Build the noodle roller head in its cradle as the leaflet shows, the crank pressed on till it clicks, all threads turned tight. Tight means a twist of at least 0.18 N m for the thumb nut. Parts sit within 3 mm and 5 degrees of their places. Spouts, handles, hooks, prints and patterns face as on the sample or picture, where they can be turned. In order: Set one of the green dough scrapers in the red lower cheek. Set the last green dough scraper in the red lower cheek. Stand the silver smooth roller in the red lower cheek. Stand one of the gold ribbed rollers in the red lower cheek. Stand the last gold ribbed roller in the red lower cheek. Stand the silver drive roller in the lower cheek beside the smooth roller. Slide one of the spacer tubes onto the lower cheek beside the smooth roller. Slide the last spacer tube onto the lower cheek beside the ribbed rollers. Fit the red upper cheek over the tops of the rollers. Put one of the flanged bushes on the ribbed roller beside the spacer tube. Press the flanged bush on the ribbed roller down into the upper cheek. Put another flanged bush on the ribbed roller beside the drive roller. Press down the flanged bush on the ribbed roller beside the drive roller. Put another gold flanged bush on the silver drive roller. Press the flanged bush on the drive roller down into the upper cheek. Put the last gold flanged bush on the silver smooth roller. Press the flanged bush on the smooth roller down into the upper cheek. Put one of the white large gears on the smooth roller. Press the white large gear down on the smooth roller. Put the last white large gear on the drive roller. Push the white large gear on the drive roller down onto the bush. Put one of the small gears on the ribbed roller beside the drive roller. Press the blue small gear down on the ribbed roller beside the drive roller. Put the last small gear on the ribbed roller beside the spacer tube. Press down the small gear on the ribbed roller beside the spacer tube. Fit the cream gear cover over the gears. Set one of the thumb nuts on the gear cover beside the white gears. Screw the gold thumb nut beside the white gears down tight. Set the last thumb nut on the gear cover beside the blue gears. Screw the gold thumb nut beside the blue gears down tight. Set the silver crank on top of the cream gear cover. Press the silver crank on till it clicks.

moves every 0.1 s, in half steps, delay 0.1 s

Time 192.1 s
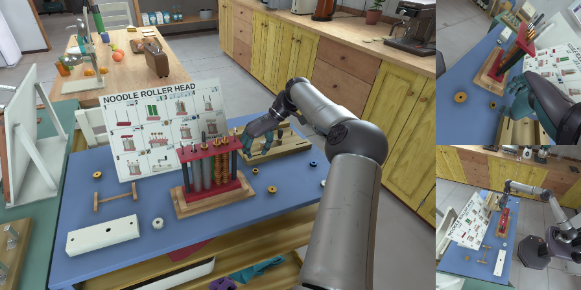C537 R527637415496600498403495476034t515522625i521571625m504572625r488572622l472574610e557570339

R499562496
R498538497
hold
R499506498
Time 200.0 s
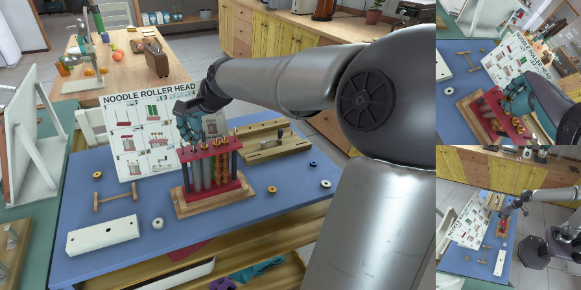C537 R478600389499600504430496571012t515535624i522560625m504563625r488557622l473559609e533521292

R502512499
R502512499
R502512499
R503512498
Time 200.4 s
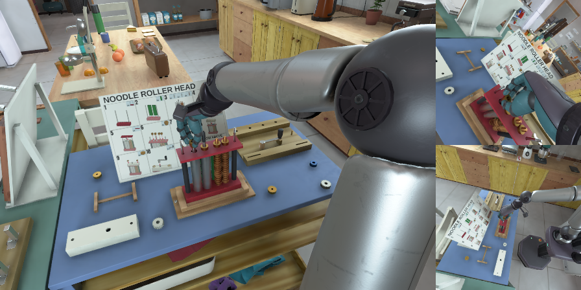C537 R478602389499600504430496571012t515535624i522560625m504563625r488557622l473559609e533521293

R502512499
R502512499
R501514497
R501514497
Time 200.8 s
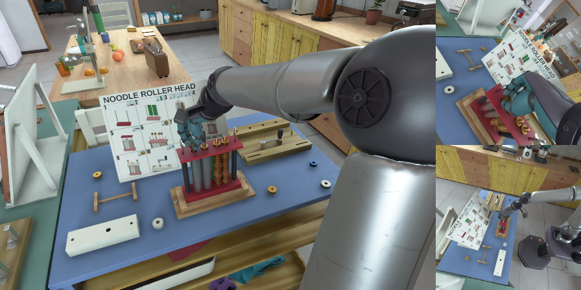C537 R478604389499600504430496571012t515535624i522560625m504563625r488557622l473559609e533522294

R501512497
R502508499
hold
R503504498
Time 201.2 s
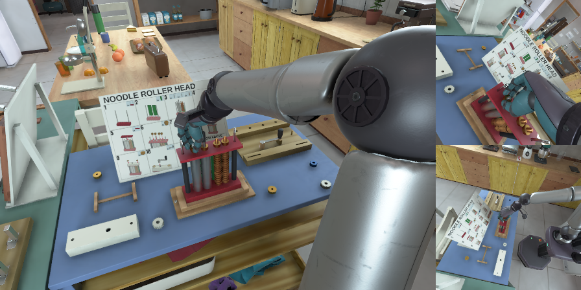C537 R478606389499600504430496571012t515535624i522560625m504563624r488557622l473559609e533522294

hold
hold
hold
R502500499t500507498i499496499m501496499
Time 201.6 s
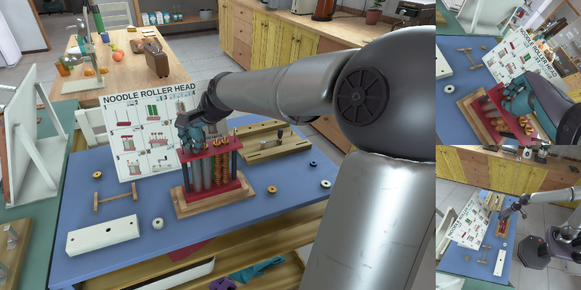C537 R478606389499600504430496571012t515535624i522560625m504563624r488557622l473559609e533522295

R502498499t500499500i500499500m500499500
R503490501t500498500i500502500m500502500r500502500l500502500
R504484499t500498500i500503500m500503500r500503500l500503500
R506478501
R506478501i500501500m500501500
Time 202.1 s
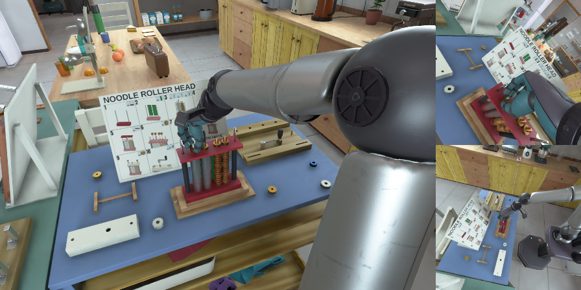C537 R479605389499600504430496571018t515532624i522563625m504566625r488559622l473561609e533522294

Rt500498500i500501500m500498500r500506500l500506500
R502492499l500506500
Rt500498500i500501500m500499500
Ri499501500
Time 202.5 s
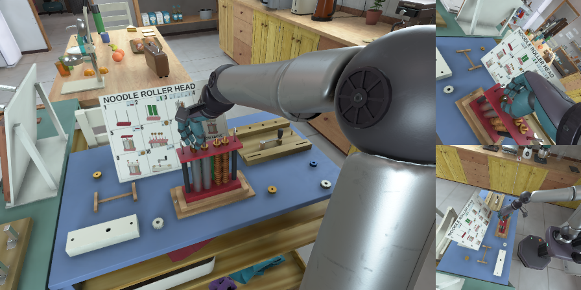C537 R479603389499600504430496571019t515530624i522564625m504565625r488565622l473567610e533522293

Rt500499500
hold
Rt500504500i500496500m500496500r500495500l499495500
R502500499
R502502499i500496500m500496500r500495500l500494500
Rt500503500i500496500m500496500r500496500
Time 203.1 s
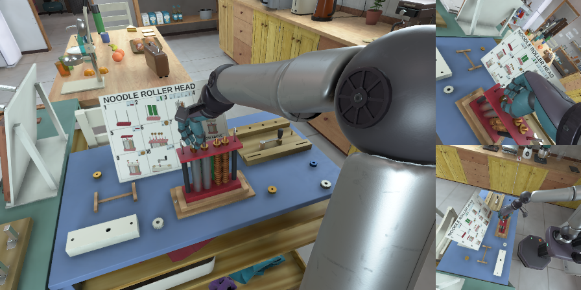C537 R479603389499600504430496571015t515532624i521561625m504562625r488562622l472564610e533521293

R503506498t500503500
R503514498t500503499m501500500r500499500
R501520497t500502500m500499500
R501526497t500504499i500497499r500495500l500495500
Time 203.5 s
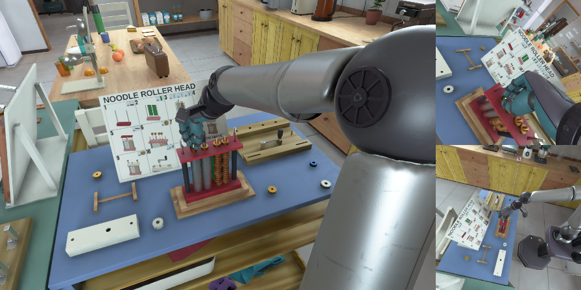C537 R479604390499600504430496571008t515535624i521558625m504558625r488558622l473560610e533522294

R501530497500500500500t500506498i500496499m500499500
R502534496t501508498i500496499m500499501
R502532496i500495498m500499500
Rt501509497
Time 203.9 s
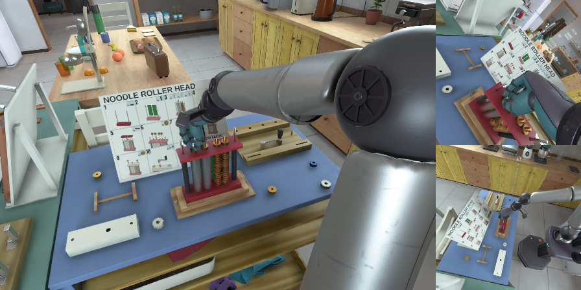C537 R479606390498600506430495571004t515537623i521557625m504557624r488553622l473556610e534522295

R502534496t501510497i499494498m500499500
Rt501510497i499493498m500499500
R502532496
Rt502512496i500492497m500498500
Rt501509497i500493498
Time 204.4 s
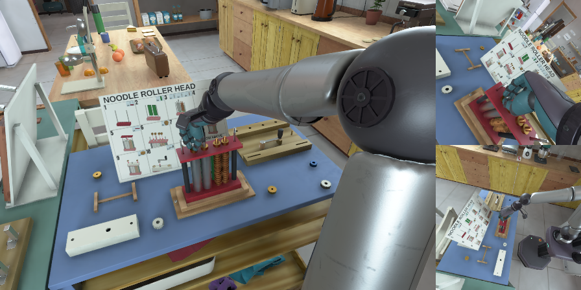C537 R479606390498600506430494571003t515539623i521558625m504556623r488553622l473555610e534522295

Rt500503499i500498499m500499500
R503528498t500499500i500501500m500502500r500501500l500501500
R503512498t500496500i500504500m500504500r500504500l500504500
R503492498t500494501i500505501m500506501r500506500l500506500
R502462499t500480502i500518501m500513502r500519500l499519500
R501428497t500477502i500520501m500517502l500517500
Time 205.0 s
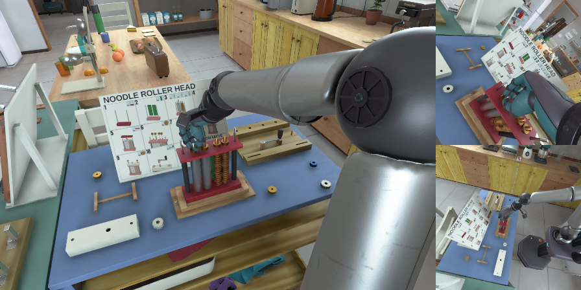C537 R479606389498600505430495571011t515535623i521561625m504560623r488558622l473561610e534522294

R499394496t500487501i500512500r500513500
R495380492500498500500t500497500i500501500m500506501l500505499
R475394476499492498500
R454428459497484499500r500501500
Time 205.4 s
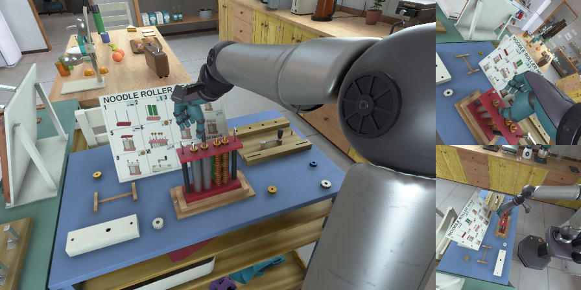C537 R479589389498600505430496571042t515518624i521576625m504575625r487574622l473577609e532520289

R436488442496478498500
R428542437496474498500
R426578434496474498500
R427594436496474498500
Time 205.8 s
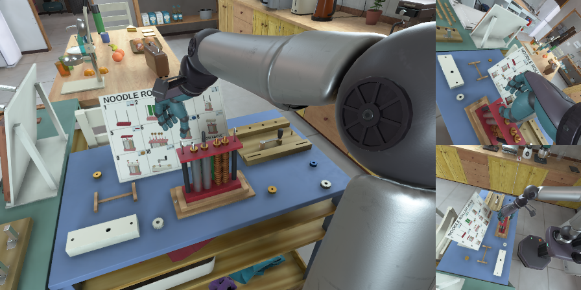C537 R468588380500600502421498562041t515519624i521575626m504575625r487575622l473577609e530519286

R431602438496476498500
R435606440496476498500
R443614449496480498500
R453620457497484499500
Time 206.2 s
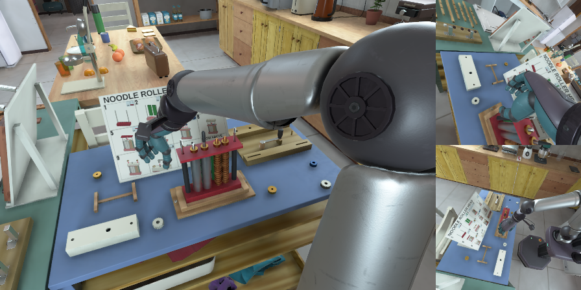C537 R457605370501600500413501550041t515519624i521575626m504575625r487575622l473577609e529520291

R465626468499488498500
R477630477500492500500
R488630486
R497628492500498500500
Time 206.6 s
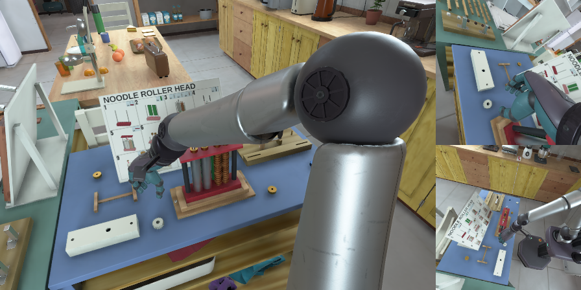C537 R451626365502600499410502544041t515519624i521575626m504575625r487575622l473577609e528524302

R501612497
R501594497
R502570499
R502548499
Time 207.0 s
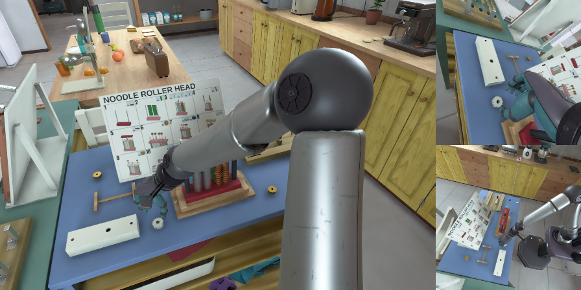C537 R450645364502600499410502543041t515519624i521575626m504575625r487575622l473577609e526531314

R501526497
hold
hold
R502500499
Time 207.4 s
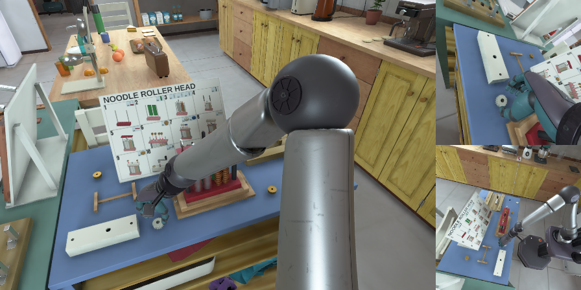C537 R450649364502600499410502543041t515519624i521575626m504575625r487575622l473577609e525534318

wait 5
R502512499t500504500i500495500m500495500r500495500l500494500
R503526498
R503534498t500504500i500494500m500495500r500495500l500494500
R503532498t500504500i500494500m500495500r500495500l500495500
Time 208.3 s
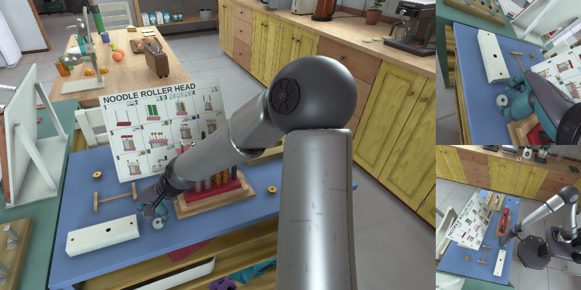C537 R450651364502600499410502543034t515522624i521571626m504571625r487571622l473573609e525535320

R502520499i500494500m500495500r500495500l500495500
Rt500503500i500494500m500494500r500495500l500495500
Rt500504500i500494500m500494500r500495500l500495500
Rt500499500i500499500m500497500r500495500l500495500
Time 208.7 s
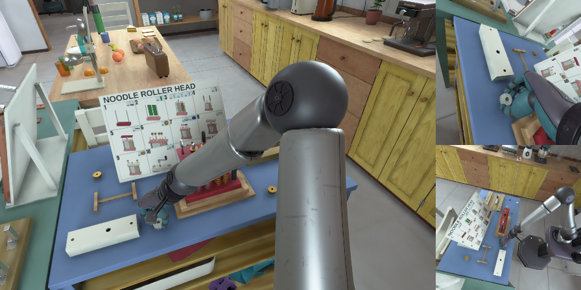C537 R450656364502600499410502543025t515525624i521564626m504565626r488565622l473567609e525538322

Rt500505499i500497499m500499499r500495500l500495500
Rt501511497i500496498r500496500
Rt501515497i500494498m500498499
Rt501513497m500497499
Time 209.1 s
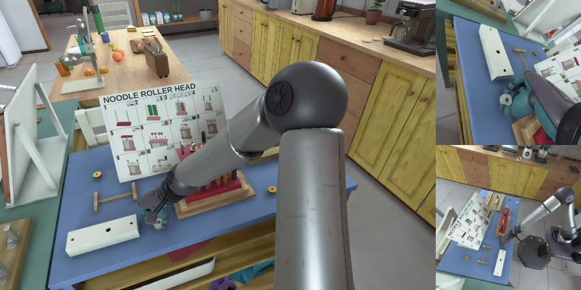C537 R450656364502600499410502543023t515525624i521563626m504564626r487559622l473561609e525538323

Ri499492498m500495498r500499500l500499500
hold
R502490499
R502476499
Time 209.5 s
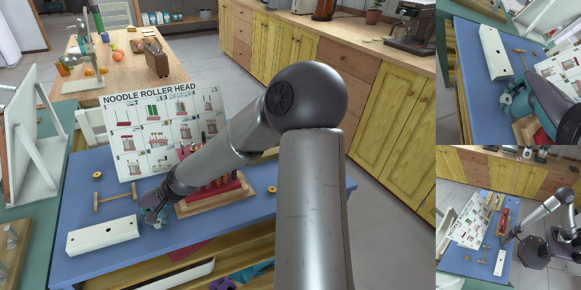C537 R450656364502600499410502543022t515527624i521563626m504564625r488558622l473559609e525538323

R502448499
R502418499
R502392499
R502374499
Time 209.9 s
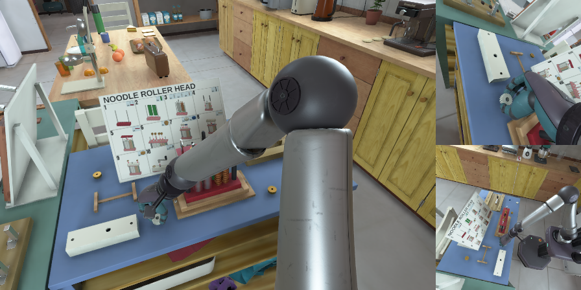C537 R450649364502600499410502543022t515527624i521563626m504564625r488558622l473559609e526534318

R502366499
R506364501
R510364505500502500500
R519366514500506500500
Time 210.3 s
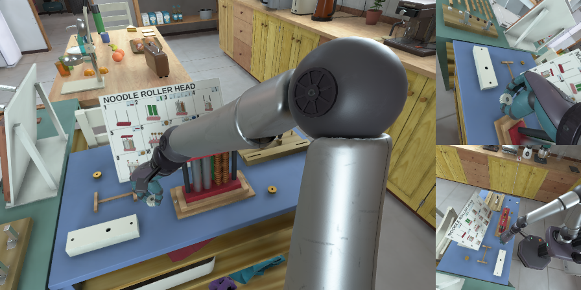C537 R450628364502600499410502543022t515527624i521563626m504564625r488558622l473559609e528526304

R531372525500510500500
R546380537500516500500
R561390549500520500500
R572402558498524501500
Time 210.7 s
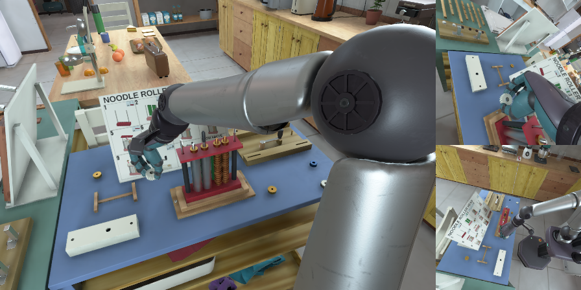C537 R455606368502600500412502548022t515527624i521563626m504564625r488558622l473559609e529521293

R580410565500528500500
R585418571500530500500
R584442570500530500500
R582480566500528500500
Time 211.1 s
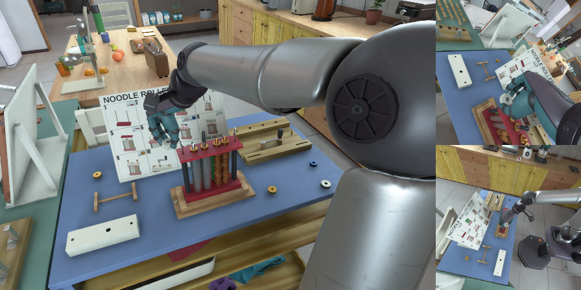C537 R467591379502600499421502561022t515527624i521563626m504564625r488558622l473559609e530520289

R567522554500522500500
R545552535500514500500
R524560518
R509552503
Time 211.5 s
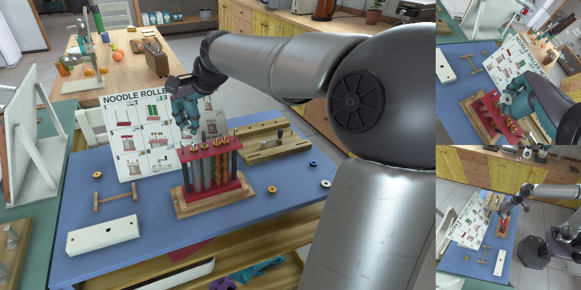C537 R478591389501600498429502571022t515527624i521563626m504564625r488558622l473559609e531521292

R503534498
R501518497
hold
hold
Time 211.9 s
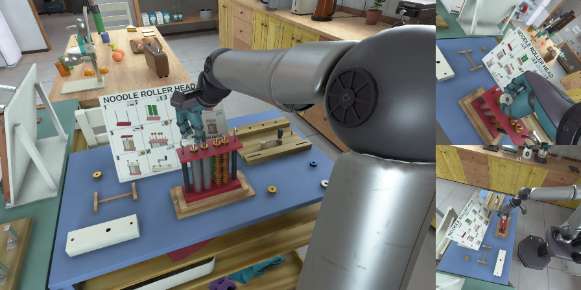C537 R479598390501600498430502572022t515527624i521563626m504564625r488558622l473559609e532522294

R502498499
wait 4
Rt500512497
hold
hold
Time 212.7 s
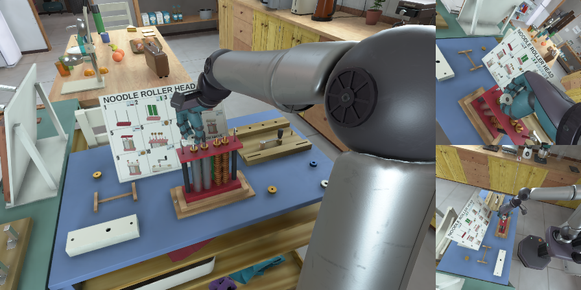C537 R479598390501600498430502572022t515527624i521563626m504564625r488558622l473559609e532522294

R502502499e507504503
R502504499
R500508500
R499510498499500503500
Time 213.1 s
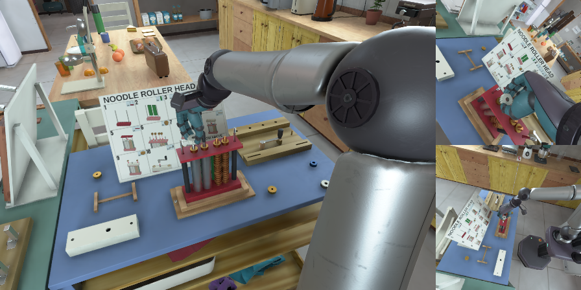C537 R479599390501600499430502572022t515527624i521563626m504564625r488558622l473559609e532522295

R499510498
R501510497
R501510497
R501512497
